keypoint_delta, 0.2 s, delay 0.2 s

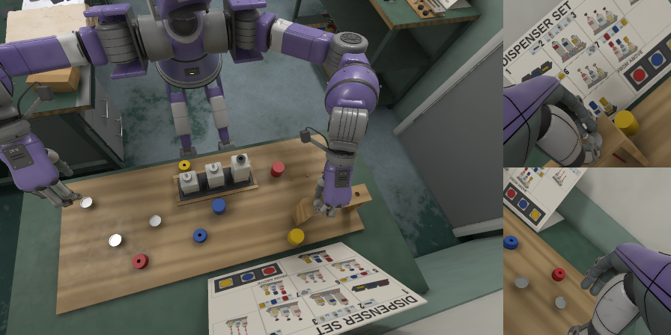R -368 527 192, 0 100 0, 43 0 -90, 50, tips 15 14 125, 24 79 125, 7 79 125, -10 40 66. L 221 594 188, 0 100 0, -9 0 100, 17, tips 15 -31 124, 24 -63 125, 6 -63 125, -10 -40 66. Base. Camera 766, 6 90 42, 100 -7 0

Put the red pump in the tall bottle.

R500500500498500504502500496t500500500i500500500m500499500r500500500 L500500500501501491499501509t500496500i500506500m500505500r500500501 B500500500
